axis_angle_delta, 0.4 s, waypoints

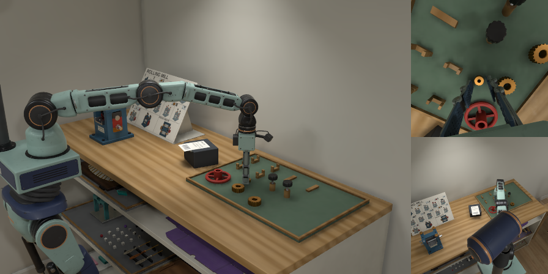R 636 -360 35, -1 0 -100, -70 -72 1, 39. Base. Camera -519 -1542 830, 59 72 -36, 77 -63 -1

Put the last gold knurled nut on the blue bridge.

position: 0.0 0.0 -0.2; gripper: 1.5
base: 0.0 0.0 0.0
